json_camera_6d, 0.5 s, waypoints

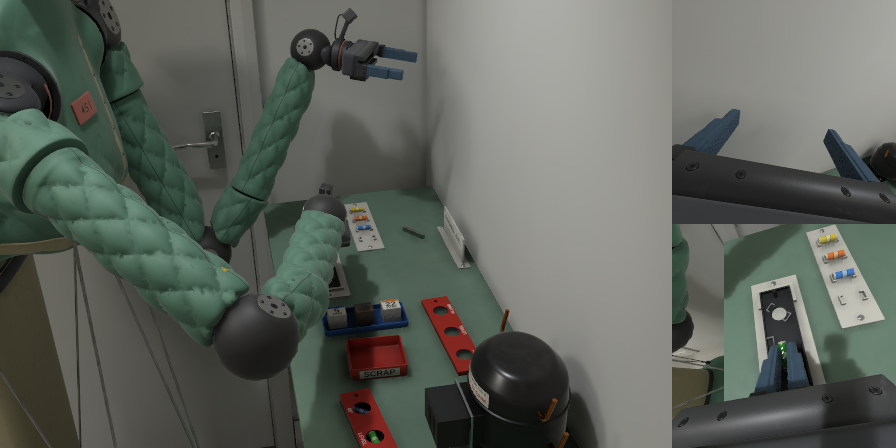R -35 55 1851, -6 33 94, 99 -12 10, 9. L 143 -331 1827, 95 20 -24, -31 45 -84, 110. Camera 986, -5 -87 -49
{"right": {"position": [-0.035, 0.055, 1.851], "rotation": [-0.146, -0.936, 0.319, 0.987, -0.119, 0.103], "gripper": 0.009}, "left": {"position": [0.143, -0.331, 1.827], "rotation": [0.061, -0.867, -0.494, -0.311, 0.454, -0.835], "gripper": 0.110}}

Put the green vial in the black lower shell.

{"right": {"position": [-0.034, 0.061, 1.854], "rotation": [-0.152, -0.906, 0.395, 0.987, -0.120, 0.104], "gripper": 0.007}, "left": {"position": [0.143, -0.331, 1.827], "rotation": [0.060, -0.867, -0.494, -0.311, 0.454, -0.835], "gripper": 0.110}}
